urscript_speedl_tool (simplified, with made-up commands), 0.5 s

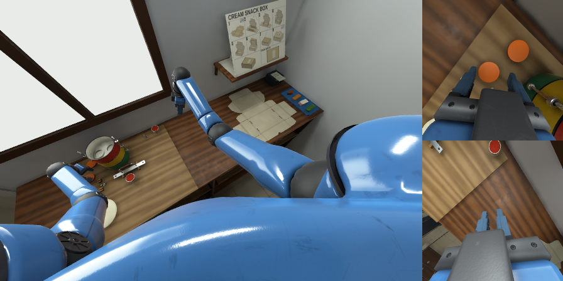R -176 613 548, -21 98 0, -6 -1 100, 20. L -746 826 232, -30 94 17, 49 -1 87, 72. Base. Camera 893, 0 87 49, 100 0 0

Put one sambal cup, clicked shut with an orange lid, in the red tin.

right: speedl(in_tool([0.000, 0.000, 0.000, 0.00, 0.00, 0.00]), a=5)
right: rq_move(201)
left: speedl(in_tool([-0.009, -0.008, 0.020, 0.01, 0.00, -0.03]), a=5)
left: rq_move(60)
set_base([0.000, -0.001, 0.001])
